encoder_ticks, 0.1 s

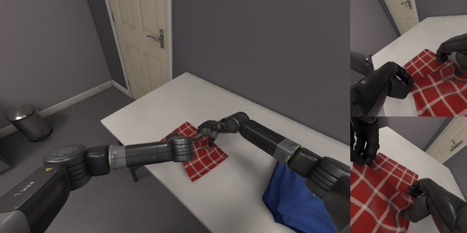R joints 48 37 -62 75 65 -45 -4, 550 -178 845, -5 7 -100, 83 56 0, 49, tips 15 16 125, 21 79 125, 4 81 125, -12 81 122, -28 82 109. L joints 58 10 -88 91 19 -88 115, 469 -50 890, 11 -22 -97, -90 -44 0, 0, tips 16 -44 122, 21 -57 125, 5 -56 124, -12 -54 122, -28 -55 109. Torso joints 391. Base. Head -3 45. Camera 74 -6 1486, 71 -4 -71, -5 -100 0
2588,2466,1345,2900,2790,1541,2007,49,15,16,125,21,79,125,4,81,125,-12,81,122,-28,82,109,2713,2157,1041,3088,2268,1049,3352,0,16,-44,122,21,-57,125,5,-56,124,-12,-54,122,-28,-55,109,391,0,0,2048,2015,2557

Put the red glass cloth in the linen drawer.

2583,2459,1344,2883,2792,1552,1995,51,15,14,125,21,80,125,4,81,125,-12,81,122,-28,82,109,2713,2157,1041,3088,2268,1049,3352,0,17,-52,118,20,-50,122,5,-55,123,-12,-54,122,-28,-56,109,391,0,0,2048,2015,2557
